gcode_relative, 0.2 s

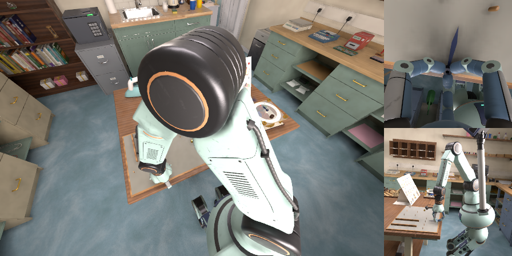R 244 238 14, 0 0 -100, -30 -95 0, 11, tips 0 -14 132, 11 6 132, -12 7 132. Base. Head -24 55. Camera 41 181 679, 52 -23 -82, -41 -91 0

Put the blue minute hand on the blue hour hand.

G91 G1 X2.8 Y-16.2 Z13.1 A0.0 B0.0 C0.0 S0.0
M100 (index) 1.1 0.8 -0.1
M100 (middle) -0.9 0.9 0.2
